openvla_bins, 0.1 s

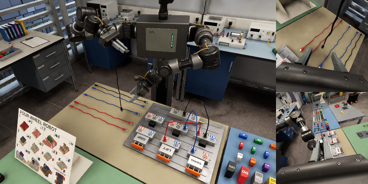R -72 -216 958, 78 63 -4, -49 56 -66, 12. L -40 29 1180, -67 58 46, 0 -63 78, 64. Base. Camera 940, -4 -78 -62

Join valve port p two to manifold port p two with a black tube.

131 121 121 128 128 128 0 125 131 132 128 128 128 148 128 128 128
